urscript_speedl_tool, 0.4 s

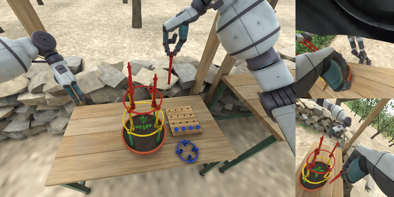R 109 242 531, 0 100 -1, -97 0 25, 0, tips 21 45 153, 25 70 155, 9 55 83. L -368 426 429, 1 100 -2, -77 2 64, 56, tips 22 -19 153, 33 -96 154, 9 -96 154. Head 3 46. Camera 909, 0 72 70, 100 0 0

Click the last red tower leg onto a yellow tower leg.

speedl(in_tool([0.107, 0.175, -0.016, 0.00, 0.00, 0.00]), a=5) # right
rq_move(255) # right
set_thumb([0.000, 0.000, 0.000]) # right
set_index([0.000, 0.000, 0.000]) # right
set_middle([0.000, 0.000, 0.000]) # right
speedl(in_tool([0.000, 0.000, 0.000, 0.00, 0.00, 0.00]), a=5) # left
rq_move(135) # left
set_thumb([0.000, 0.000, 0.000]) # left
set_index([0.000, 0.000, 0.000]) # left
set_middle([0.000, 0.000, 0.000]) # left
set_head([0.00, 0.00])
